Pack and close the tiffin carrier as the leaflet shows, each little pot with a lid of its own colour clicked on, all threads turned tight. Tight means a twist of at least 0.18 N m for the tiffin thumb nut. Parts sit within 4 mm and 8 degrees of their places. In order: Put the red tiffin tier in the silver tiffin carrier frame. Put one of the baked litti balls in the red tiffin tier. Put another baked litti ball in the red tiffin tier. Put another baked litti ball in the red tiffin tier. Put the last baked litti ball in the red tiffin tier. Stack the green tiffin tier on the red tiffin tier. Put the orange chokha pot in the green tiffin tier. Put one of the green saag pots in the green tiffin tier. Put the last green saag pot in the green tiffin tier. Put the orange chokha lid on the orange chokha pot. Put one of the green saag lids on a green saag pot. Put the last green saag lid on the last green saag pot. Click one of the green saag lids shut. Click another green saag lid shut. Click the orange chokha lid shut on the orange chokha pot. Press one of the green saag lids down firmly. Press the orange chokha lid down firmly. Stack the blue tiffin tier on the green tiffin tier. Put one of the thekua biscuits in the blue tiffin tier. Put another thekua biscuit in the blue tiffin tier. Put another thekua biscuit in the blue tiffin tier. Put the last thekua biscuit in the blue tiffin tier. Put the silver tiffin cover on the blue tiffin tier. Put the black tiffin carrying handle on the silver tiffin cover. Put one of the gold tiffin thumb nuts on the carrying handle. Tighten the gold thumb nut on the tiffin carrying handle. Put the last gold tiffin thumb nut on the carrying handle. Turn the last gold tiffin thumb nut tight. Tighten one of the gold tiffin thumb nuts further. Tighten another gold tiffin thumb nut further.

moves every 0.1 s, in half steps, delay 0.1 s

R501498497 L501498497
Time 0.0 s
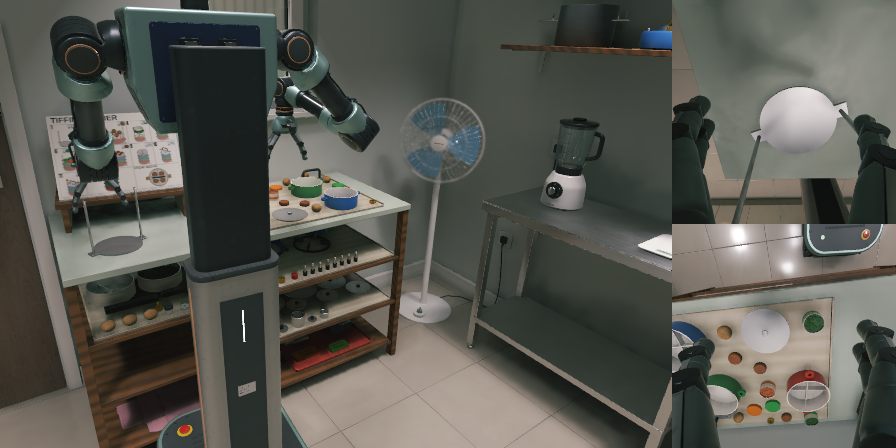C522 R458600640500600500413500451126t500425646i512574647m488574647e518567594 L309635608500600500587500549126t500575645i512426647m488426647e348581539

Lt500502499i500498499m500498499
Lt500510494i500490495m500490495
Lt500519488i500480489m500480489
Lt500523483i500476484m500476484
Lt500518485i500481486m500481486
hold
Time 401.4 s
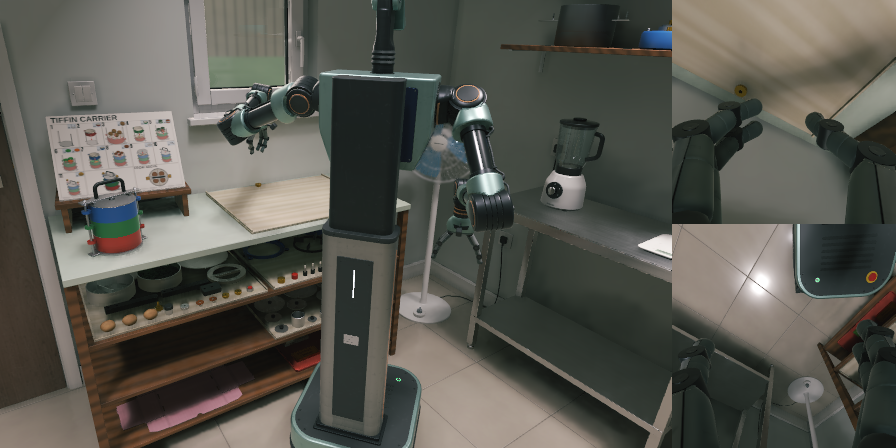C522 R605668594500600500405500532126t500425646i512574647m488574647e597599516 L423614732486599507453500412040t500529646i512472647m488472646e415576649

B511503454
B508503465
B506502474
B504501486
hold
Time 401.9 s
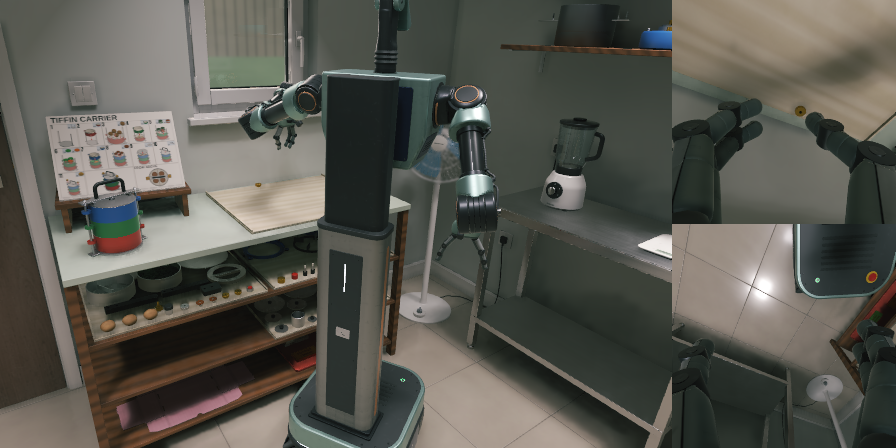C522 R607668588500600500411500545126t500425646i512574647m488574647e587599511 L447614751488599509441500419040t500529646i512472647m488472646e428576672

hold
hold
hold
hold
L487512501
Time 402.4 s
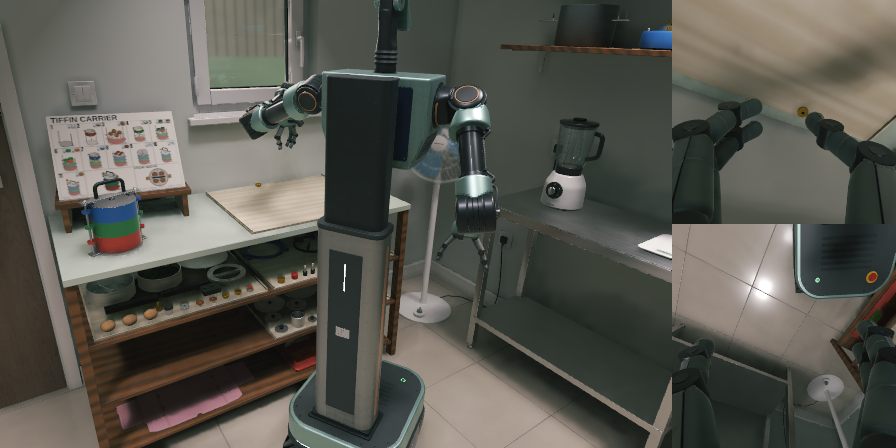C522 R607668588500600500411500545126t500425646i512574647m488574647e587599511 L447614751488599509441500420040t500529646i512472647m488472646e429576673

L469528503
L450546502
L436558506
L428566508
L425568508
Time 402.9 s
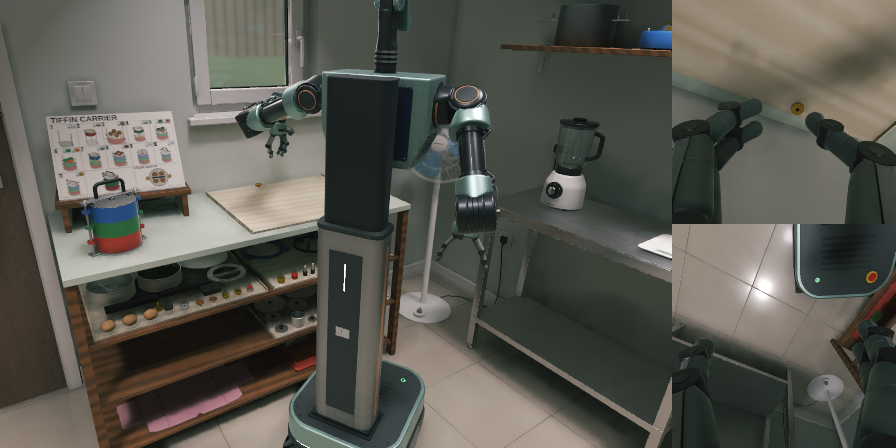C522 R607668588500600500411500545126t500425646i512574647m488574647e587599511 L433627753488599509441500420040t500529646i512472647m488472646e426575670

L430566507
L436560506
L454544505
L469530503
L486512499
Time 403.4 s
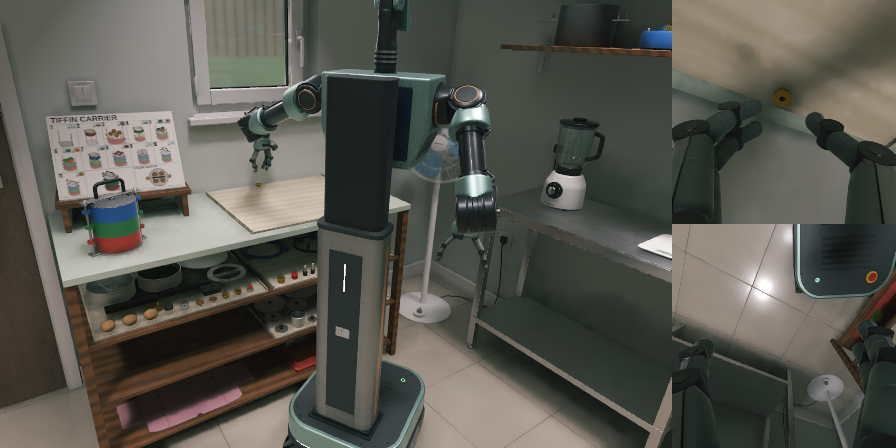C522 R607668588500600500411500545126t500425646i512574647m488574647e587599511 L418642755488599509441500420040t500529646i512472647m488472646e428579670

hold
hold
hold
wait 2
L500496500
hold
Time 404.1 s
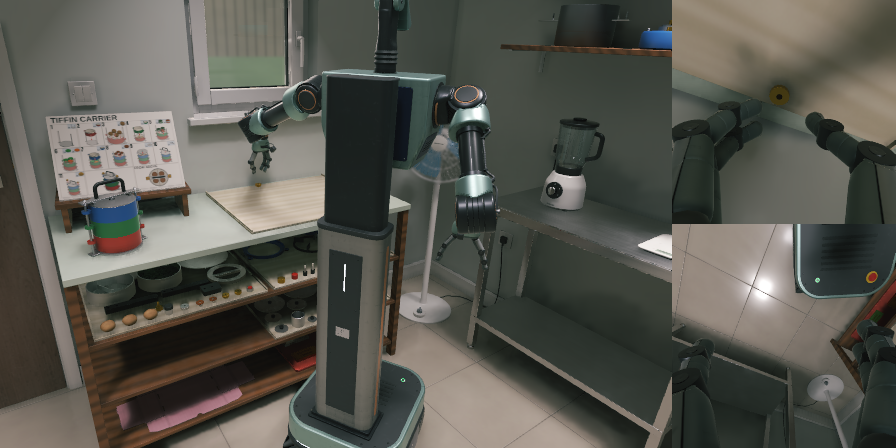C522 R607668588500600500411500545126t500425646i512574647m488574647e587599511 L417643755488599509441500420040t500529646i512472647m488472646e428579670

hold
hold
L499516505
L495538510
L496558512
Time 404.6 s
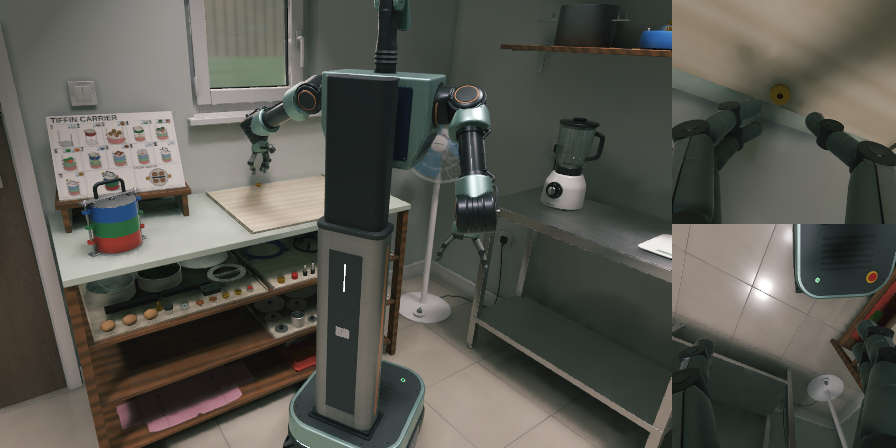C522 R607668588500600500411500545126t500425646i512574647m488574647e587599511 L416647756488599509441500419040t500529646i512472647m488472646e432582672

L495564510
L499558505
L500538500
L501518497
hold
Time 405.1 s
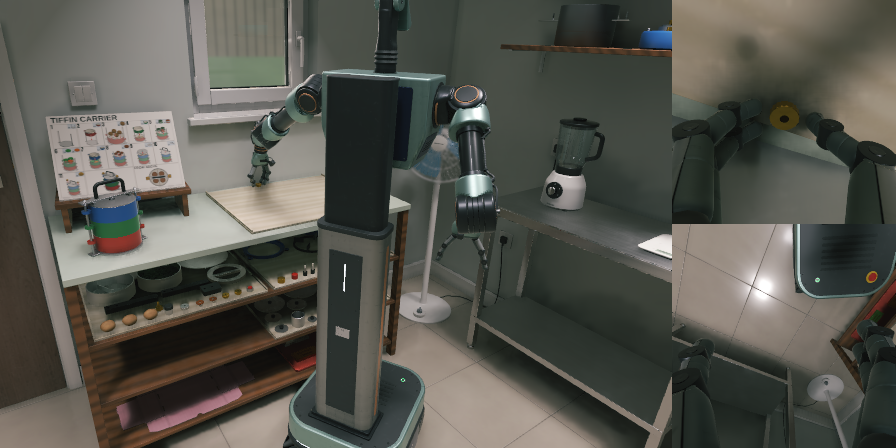C522 R607668588500600500411500545126t500425646i512574647m488574647e587599511 L415660758488599509441500420039t500529646i512472647m488472646e439586676

L501500497
hold
Lt500495500i500504500m500504500
Lt500488500i500512500m500512500
Lt500488500
Lt500492500i500512500m500511500
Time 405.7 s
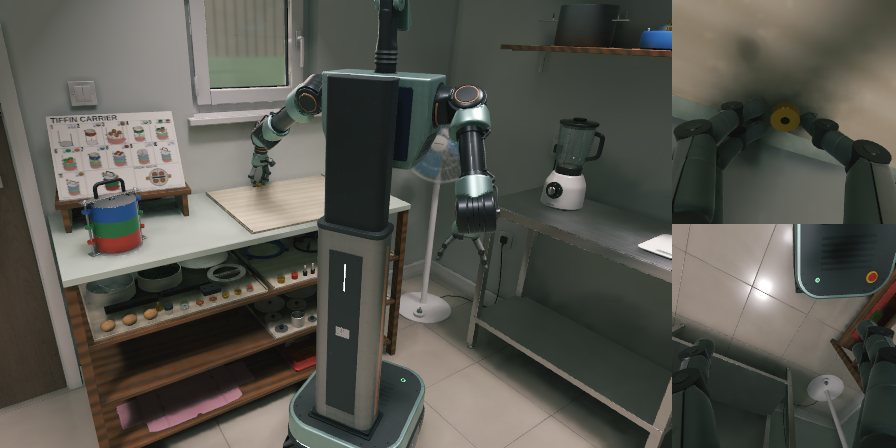C522 R607668588500600500411500545126t500425646i512574647m488574647e587599511 L415660758488599509441500420023t500520646i512480647m488481647e440586676

Lt500495500i500505500m500505500
Lt500494498i500504499m500503499
L500502496t500484493i500511496m500510496
Lt500475487i500518492m500517492
L500496496i500519492m500518492
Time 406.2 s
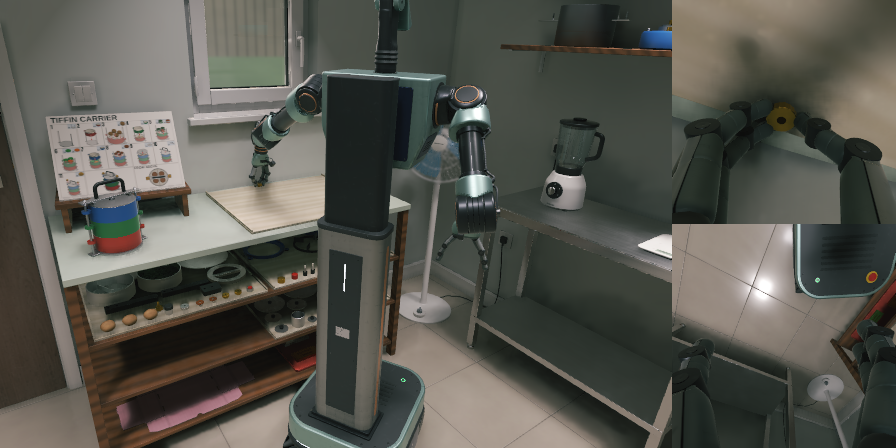C522 R607668588500600500411500545126t500425646i512574647m488574647e587599511 L415660758488599510441500420018t500517645i512482647m488483647e440586676

L500478496500498500500t500476488i500520492m500519492
L501454495501490502500t500476488m500519492
L508430486501466502500
L513416476500440500500
L515412470499424498500
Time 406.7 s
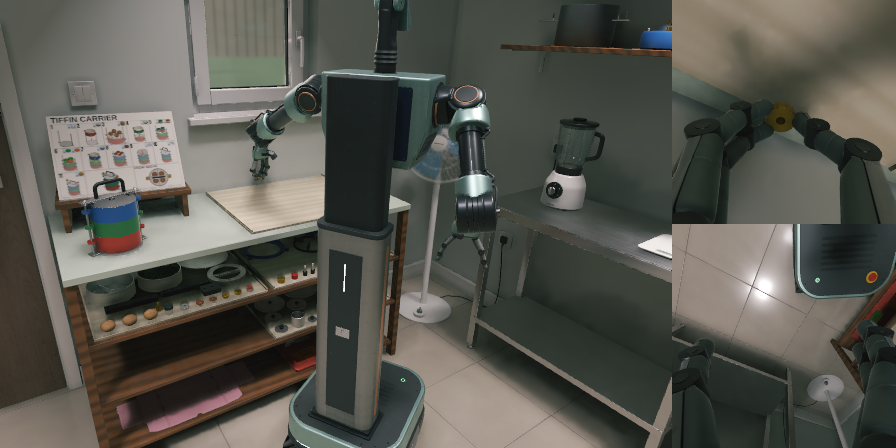C522 R607668588500600500411500545126t500425646i512574647m488574647e587599511 L416649756486599508456500410016t500516645i512482647m488483646e435584673

L516418469499416498500
L518424468500414500500
L517426466500414500500
L515428467499416498500
L515430467499416498500
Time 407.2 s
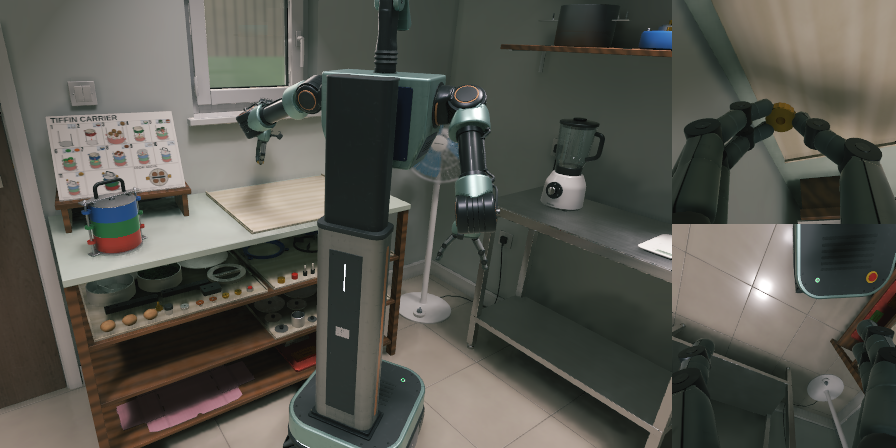C522 R607668588500600500411500545126t500425646i512574647m488574647e587599511 L421629748485599496532501405016t500516645i512482647m488483646e427575671

L515434470500420500500
L513440471500426500500
L512452477500440500500
L509466483500458500500
L505482490499478498500
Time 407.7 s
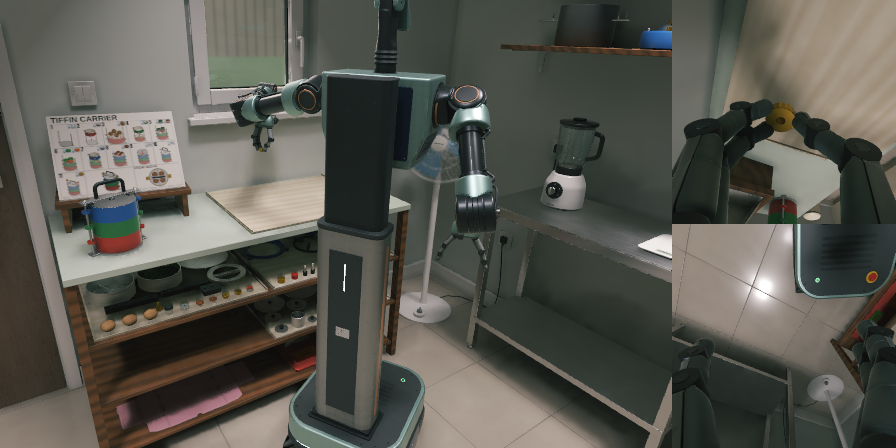C522 R607668588500600500411500545126t500425646i512574647m488574647e587599511 L424614741490599488583501444016t500516645i512482647m488483646e421565670

L503492493
hold
Li500521491m500520491
hold
B494499507
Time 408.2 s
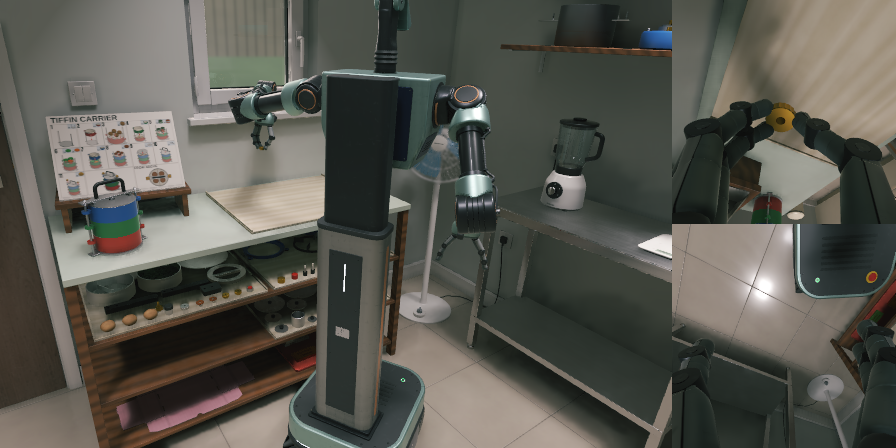C522 R607668588500600500411500545126t500425646i512574647m488574647e587599511 L424613740492599487586500449016t500516645i512482646m488483646e420563669

B483498520
B471497535
B460496548
B451494558
B444492567
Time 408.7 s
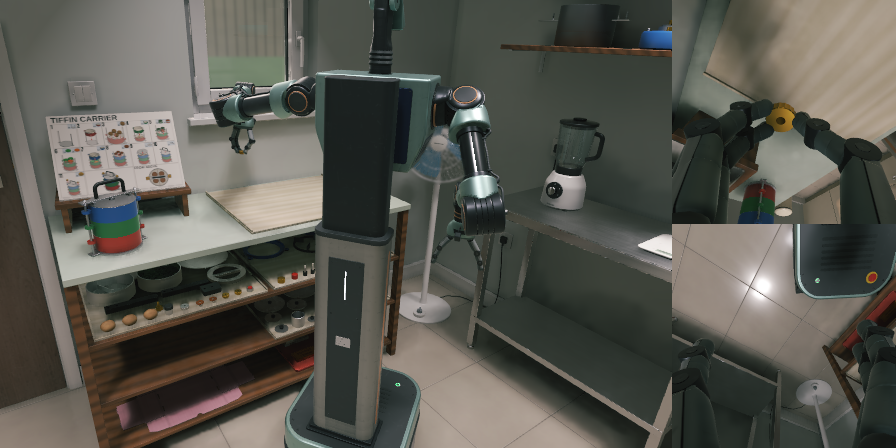C522 R601668584500600500406500534126t500425646i512574647m488574647e589598506 L401613714493599485591500459016t500516645i512482646m488483646e408562648

B442492570
B442492571
B442491571
B447492566
L503496501501500502500 B452493559
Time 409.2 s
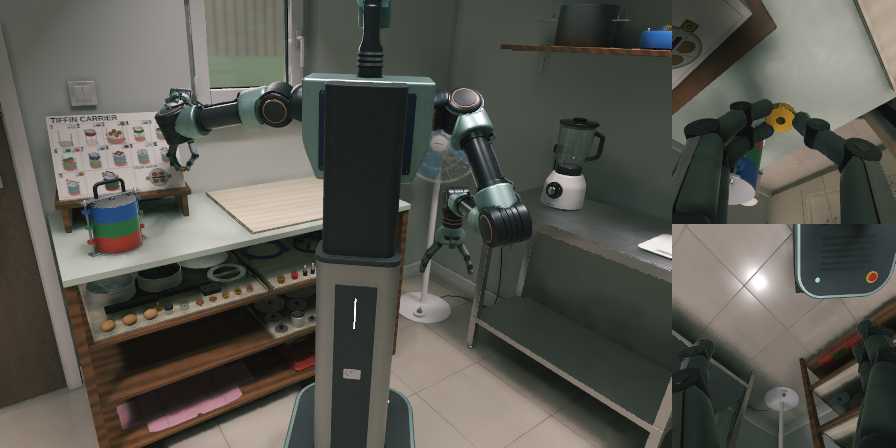C522 R590668571500600500400500508126t500425646i512574647m488574647e599599495 L363613644498599485599500485016t500516645i512482646m488483646e387563583

B461495548
B471497536
B483498521
hold
hold
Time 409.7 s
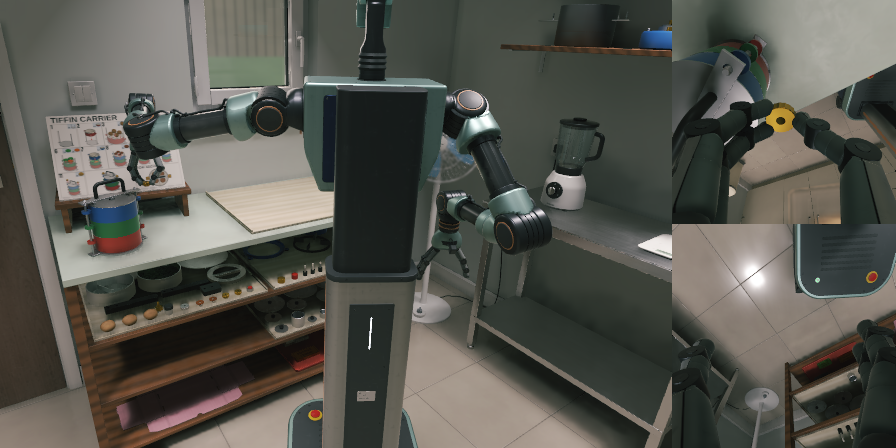C522 R586668564500600500400500495126t500425646i512574647m488574647e606599489 L351612604499599485600500499016t500516645i512482646m488483646e383563541

L501500506
hold
hold
hold
hold
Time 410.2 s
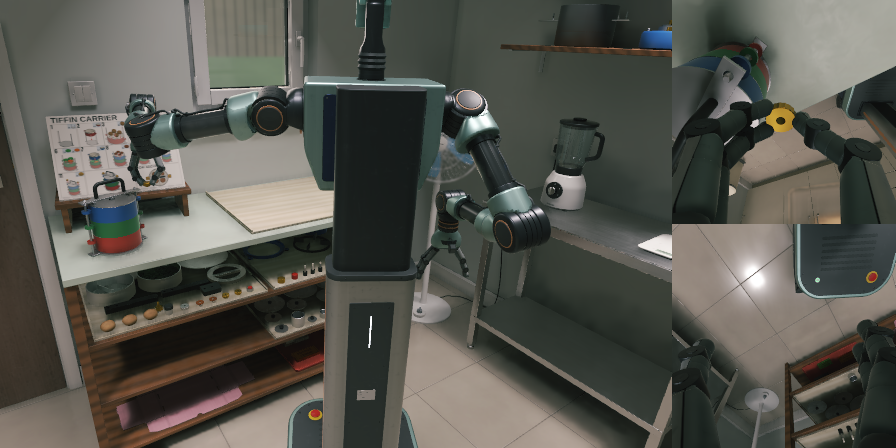C522 R586668565500600500400500495126t500425646i512574647m488574647e606599489 L351613606499599485600500498016t500516645i512482646m488483646e383563542

hold
hold
hold
L485496514503500501500
L469496530
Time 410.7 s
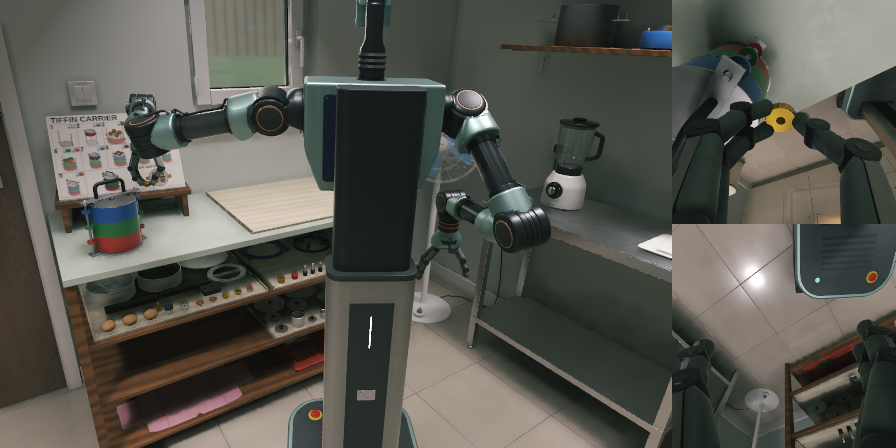C522 R586668565500600500400500495126t500425646i512574647m488574647e606599489 L351613606499599485600501498016t500516645i512482646m488483646e383563542

L460498543504500500500
L453498542
L459498520503500501500
L470498497
L483504487
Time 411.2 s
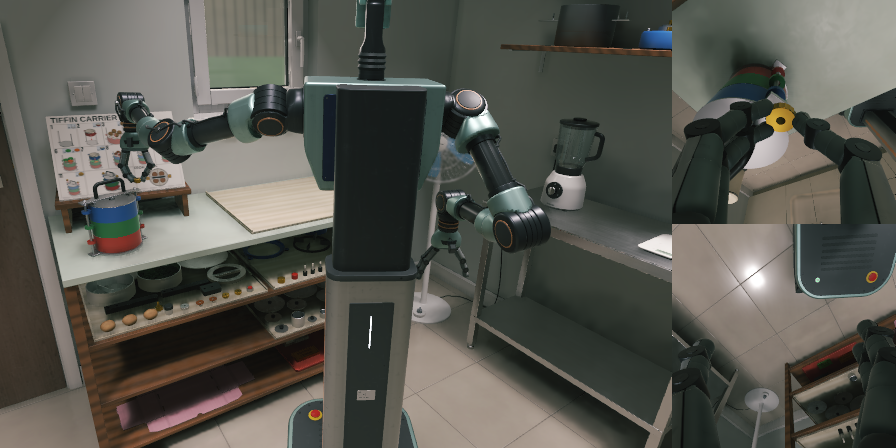C522 R586668565500600500400500495126t500425646i512574647m488574647e606599489 L339613614501599488600499499016t500516645i512482646m488483646e390570561

L495512491
L501510497
hold
hold
L503496498
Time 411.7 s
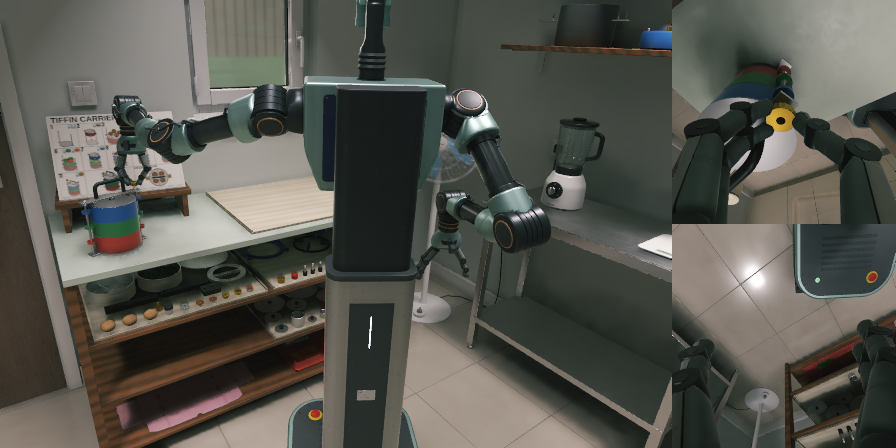C522 R586668565500600500400500495126t500425646i512574647m488574647e606599489 L338615613500599488600500499016t500516645i512482646m488483646e390570561

hold
L502496496t500477489
L502498496
L502504496
L503508498
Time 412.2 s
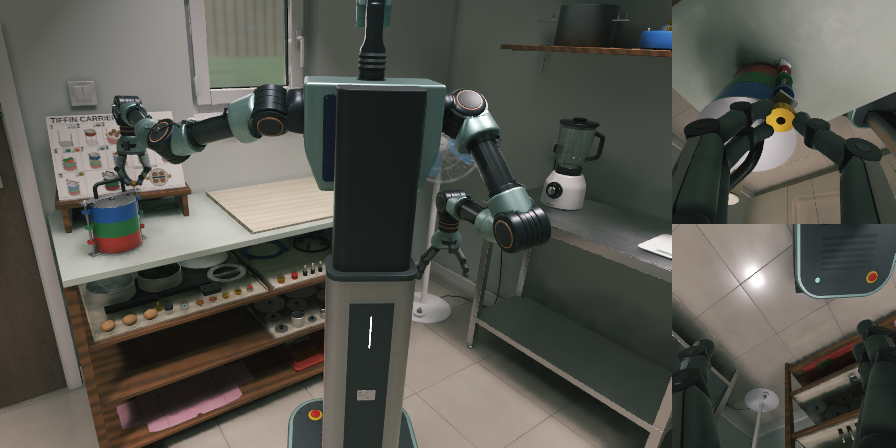C522 R586668565500600500400500495126t500425646i512574647m488574647e606599489 L338616613500599488600500499016t500516645i512482646m488484646e390571560

L502506499
hold
hold
L503496501497546502500t500474486i500522490m500521490
L503496498492592502500t500472485i500524489m500522489
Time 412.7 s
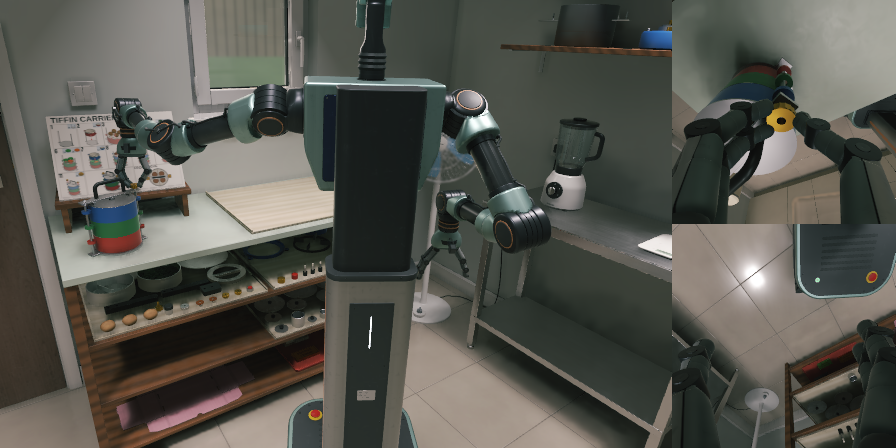C522 R586668565500600500400500495126t500425646i512574647m488574647e606599489 L338617612498599487599500486016t500516645i512483646m488484646e390571560

L503496498494610501500m500523489
L502496496498610501500t500471484
L502496496500612500500
L502496496500614500500i500524489
L501496497500610500500m500523489
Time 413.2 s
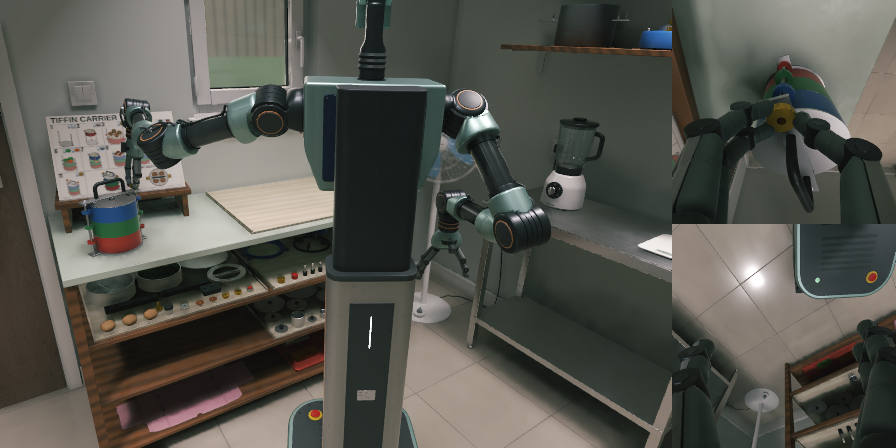C522 R586668565500600500400500495126t500425646i512574647m488574647e606599489 L337617612486599493547500412016t500516645i512483646m488484646e387571550

L501496497500602500500
L503496498500564500500
L503496498500522500500
hold
hold
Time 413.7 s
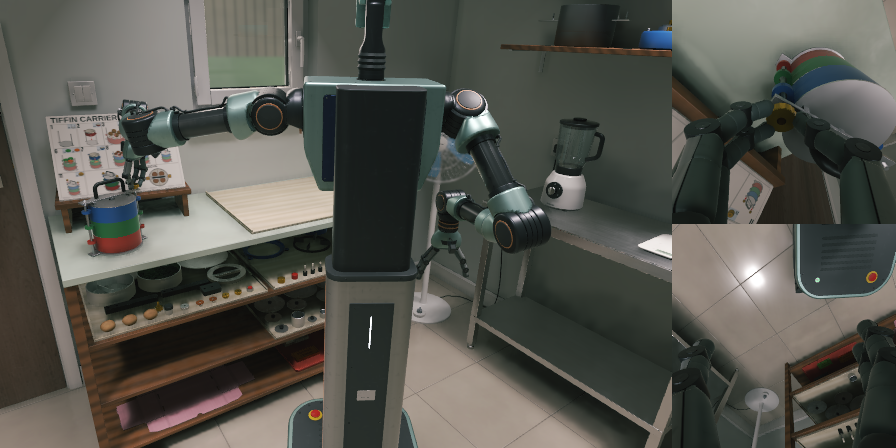C522 R586668565500600500400500495126t500425646i512574647m488574647e606599489 L337617612484599502488500401016t500516645i512483646m488484646e382560540

Lt500477489i500519492m500518492
Lt500492497i500507498m500506498
Lt500501500i500499500m500499500
Lt500502500i500498500m500498500
Lt500503500i500497500m500497500
Li500497500
Lm500498500
Li500500499
Lt500502500i500501500
Li500500501
Li500499501m500499500
hold
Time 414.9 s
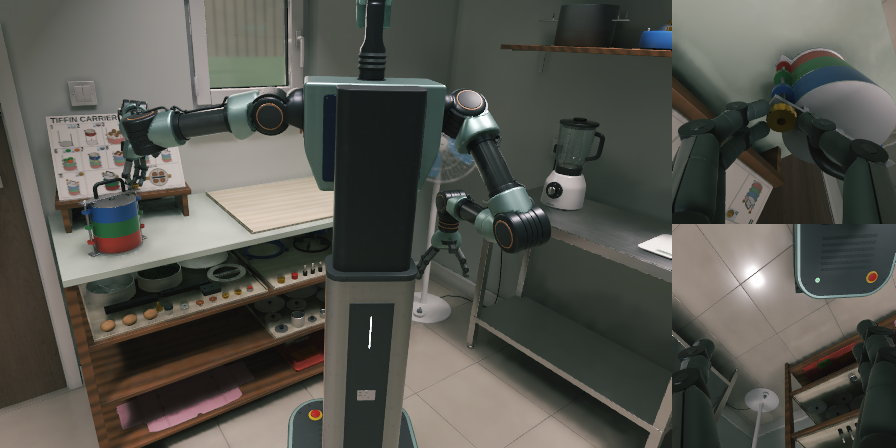C522 R586668565500600500400500495126t500425646i512574647m488574647e606599489 L337617612484599502489500401026t500522646i512479647m488479646e382560540

L502496499500492500500
L503496501500454500500
L504496502500412500500
L504498502500392500500
L504498502500388500500
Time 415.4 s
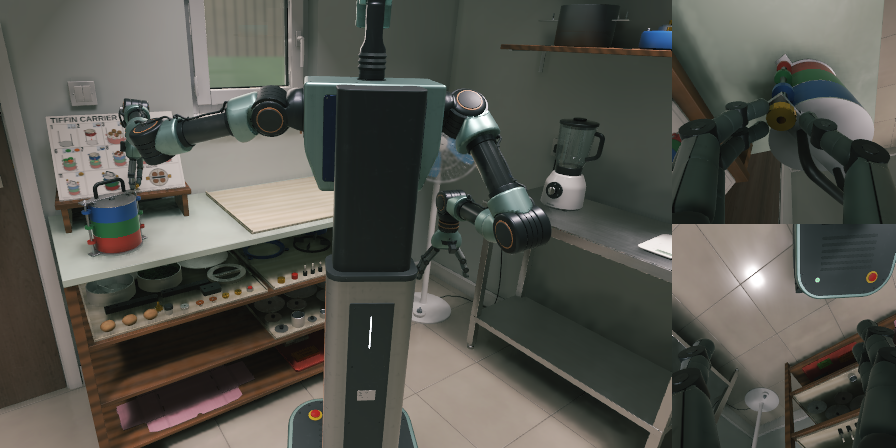C522 R586668564500600500400500495126t500425646i512574647m488574647e606599489 L337617612486599495533500406027t500523646i512478647m488478646e385567545

L502498503500390500500
L501498502499392503500
L503496501499392503500
L502496499500396500500
L500496500500438500500
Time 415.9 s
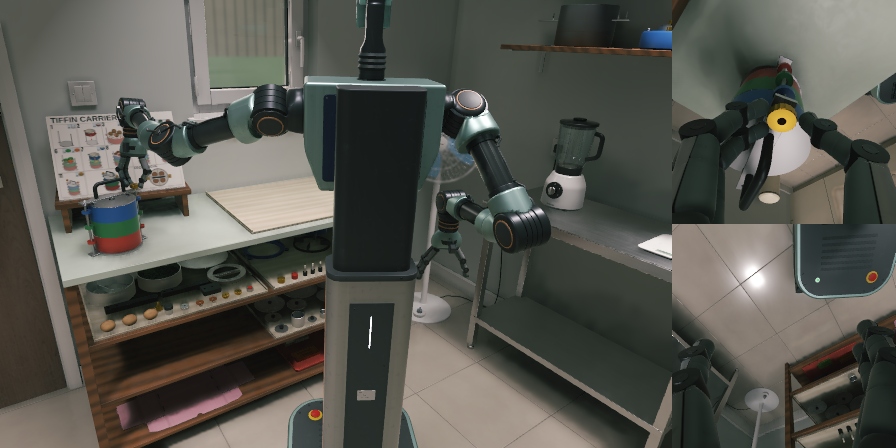C522 R586668565500600500400500495126t500425646i512574647m488574647e606599489 L338617613497599485598500481027t500523646i512478647m488478646e390572561

L502498499498480501500
hold
L503496498501500502500
hold
hold
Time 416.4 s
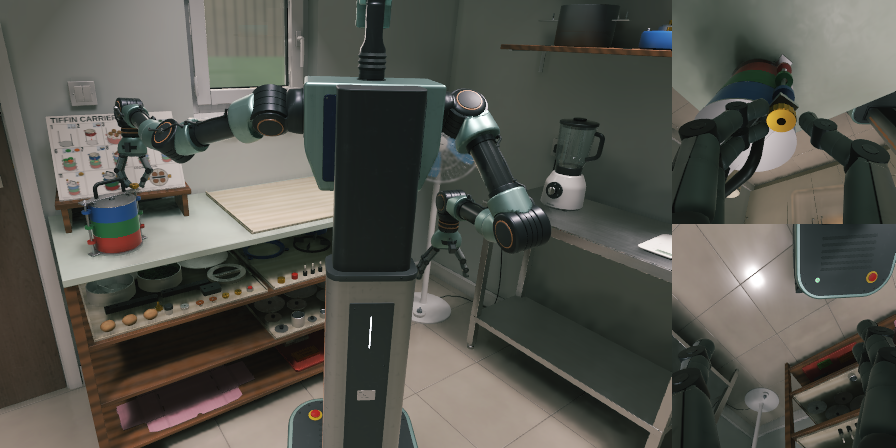C522 R586668565500600500400500495126t500425646i512574647m488574647e606599489 L338617613500599484600500499027t500523646i512478647m488478646e391571564

hold
hold
L501498497
hold
L502496496
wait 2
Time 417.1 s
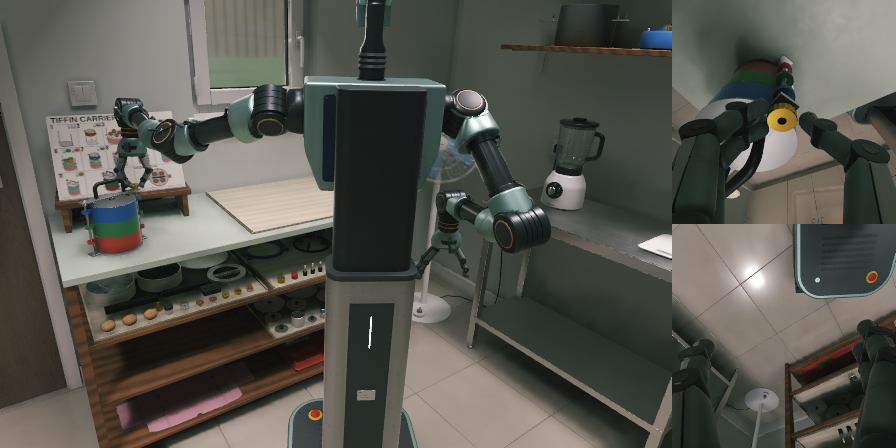C522 R586668565500600500400500495126t500425646i512574647m488574647e606599489 L337617613499599485600500499027t500523646i512478647m488478646e391571564

hold
L502498499t500495500i500505500m500504500
L502498499500508500500
L503498498500546500500t500499500i500501500m500500501
L502498496500588500500t500494498i500505498m500504499
L504498495500606500500t500488495i500509496m500509497
L503496493500610500500t500485494i500511496m500511496
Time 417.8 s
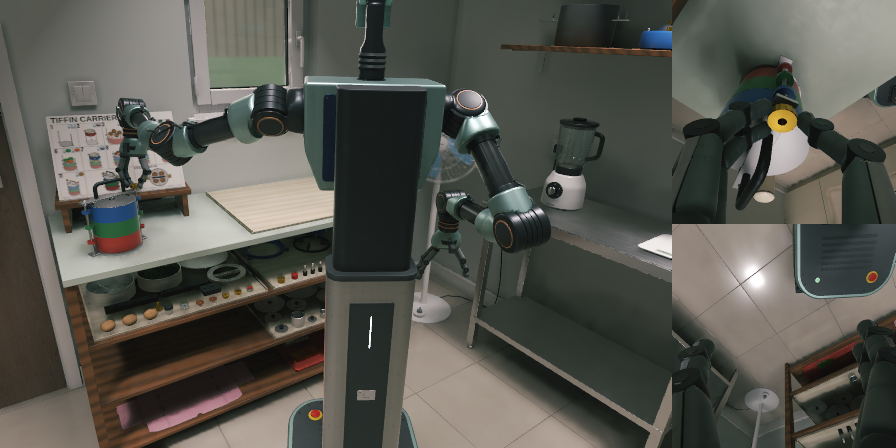C522 R586668565500600500400500495126t500425646i512574647m488574647e606599489 L337617613494599485594500465022t500520646i512481647m488481647e390572560

L501496495500612500500m500509497
L501496495500612500500i500510497m500509497
L500496496500610500500
L500496496500604500500
L501494497500564500500
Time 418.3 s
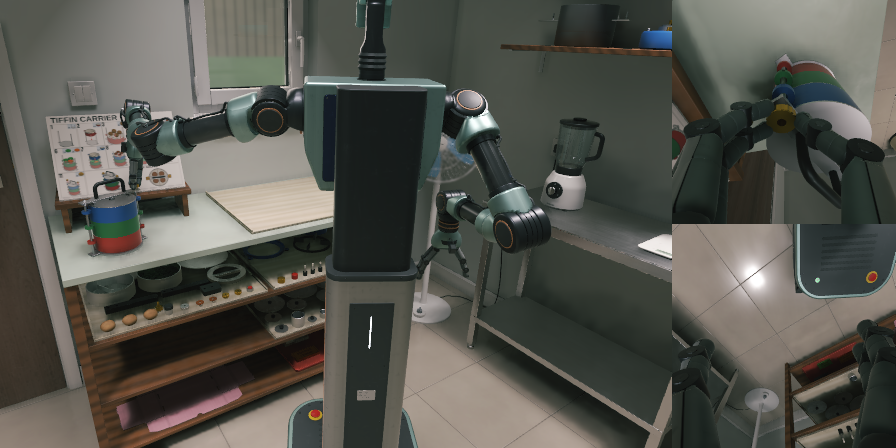C522 R586668565500600500400500495126t500425646i512574647m488574647e606599489 L337618612484599497517500401018t500517645i512483646m488483646e384567544

Lt500488496i500509497
L502496499502504499500t500489496
hold
Lt500489496m500508497
Lt500492497i500506498m500506498
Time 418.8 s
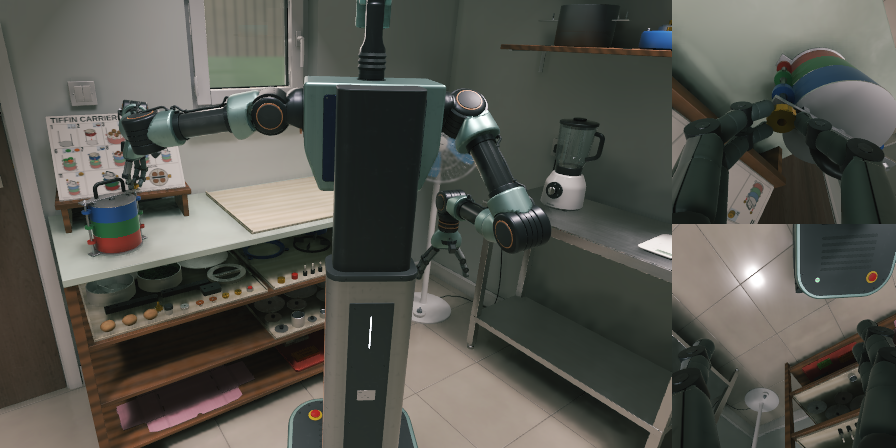C522 R586668565500600500400500495126t500425646i512574647m488574647e606599489 L337617612484599502488500401018t500518645i512483646m488483646e382560539

Lt500497499i500502499m500502499
Lt500501500i500499500m500499500
Lt500502500i500498500m500498500
L502496499
Li500499500m500499500
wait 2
L502498499500492500500
L502496499500452500500
L503496501500412500500
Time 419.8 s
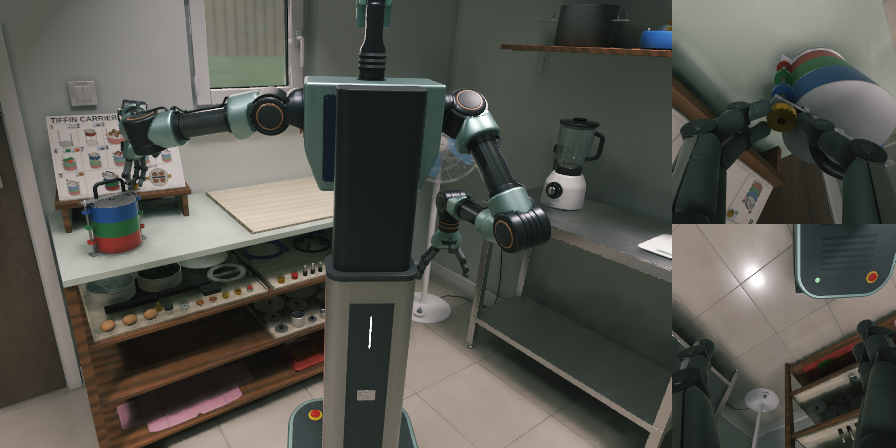C522 R586668565500600500400500495126t500425646i512574647m488574647e606599489 L337617612484599502490500400023t500520645i512480646m488480646e383561540

L504498502500394500500
L504498502500388500500
L501498502498390501500
L501498502498390501500
L502496503501388502500
